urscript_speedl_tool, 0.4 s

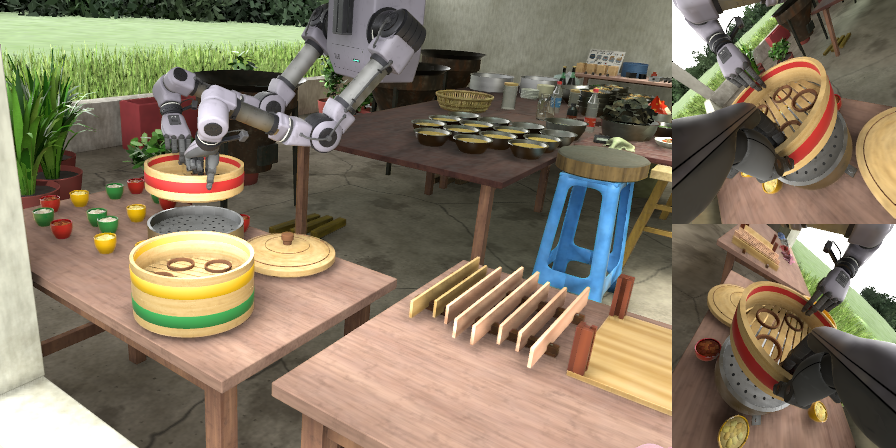R -440 486 1798, 0 100 0, 46 0 -89, 3, tips 15 38 124, 21 56 126, 5 56 125, -12 42 56, -28 39 51. L -316 486 1561, 0 100 0, 46 0 -89, 3, tips 15 -41 124, 21 -58 125, 5 -59 125, -12 -43 56, -28 -40 51. Base. Camera 711, 2 35 94, 100 -5 0

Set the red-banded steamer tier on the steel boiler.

speedl(in_tool([-0.001, 0.001, 0.092, 0.00, 0.01, 0.00]), a=5) # right
rq_move(255) # right
set_thumb([0.000, 0.000, 0.000]) # right
set_index([0.000, 0.000, 0.000]) # right
set_middle([0.000, 0.000, 0.000]) # right
set_ring([0.000, 0.000, 0.000]) # right
set_little([0.000, 0.000, 0.000]) # right
speedl(in_tool([0.000, -0.003, 0.092, 0.01, 0.01, 0.00]), a=5) # left
rq_move(255) # left
set_thumb([0.000, 0.000, 0.000]) # left
set_index([0.000, 0.000, 0.000]) # left
set_middle([0.000, 0.000, 0.000]) # left
set_ring([0.000, 0.000, 0.000]) # left
set_little([0.000, 0.000, 0.000]) # left
set_base([0.000, -0.001, -0.001])
